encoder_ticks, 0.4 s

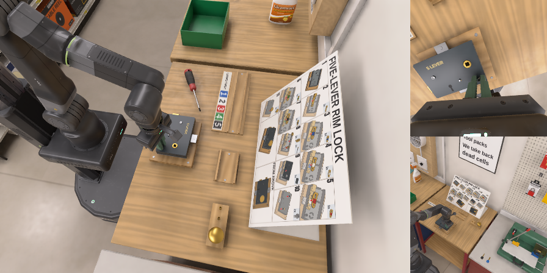R joints 3 17 96 0 67 -166, 448 -83 963, 0 0 -100, -29 -96 0, 8. Torso joints 367. Base. Camera 681 -398 1672, -12 46 -88, 98 18 -4
2079,2243,3138,2049,2812,158,8,367,0,0,2048

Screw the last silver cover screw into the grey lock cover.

2079,2247,3145,2050,2802,158,0,367,0,0,2048
